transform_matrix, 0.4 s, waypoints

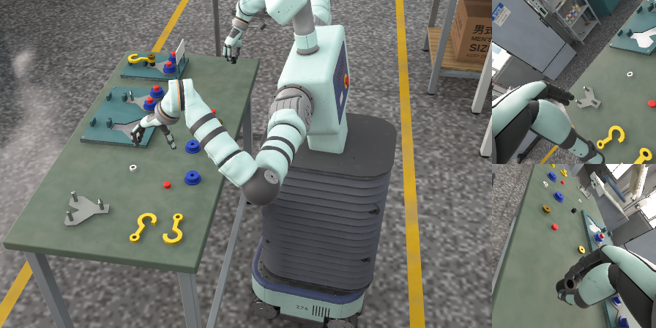R 402 -324 906, 0 0 -100, 51 86 0, 14, tips 13 24 105, 18 52 106, 4 50 106. L 392 427 1088, 0 0 -100, -100 0 0, 81, tips 13 10 103, 18 -89 104, 3 -89 105. Base. Camera -159 1465 2022, 21 -72 -66, -96 -26 -2
right matrix: -0.859 0.512 0.004 0.402 0.512 0.859 -0.003 -0.324 -0.004 0.000 -1.000 0.906; gripper: 0.014; thumb: 0.013 0.024 0.105; index: 0.018 0.052 0.106; middle: 0.004 0.050 0.106
left matrix: -0.001 -1.000 -0.002 0.392 -1.000 0.001 0.000 0.427 0.000 0.002 -1.000 1.088; gripper: 0.081; thumb: 0.013 0.010 0.103; index: 0.018 -0.089 0.104; middle: 0.003 -0.089 0.105
base: 0.000 0.000 0.000

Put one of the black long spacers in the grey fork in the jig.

right matrix: -0.860 0.511 0.003 0.403 0.511 0.860 -0.001 -0.325 -0.003 0.001 -1.000 0.906; gripper: 0.001; thumb: 0.014 0.035 0.102; index: 0.017 0.043 0.103; middle: 0.004 0.047 0.104
left matrix: -0.001 -1.000 -0.001 0.392 -1.000 0.001 0.000 0.426 0.000 0.001 -1.000 1.088
base: 0.000 0.002 0.003
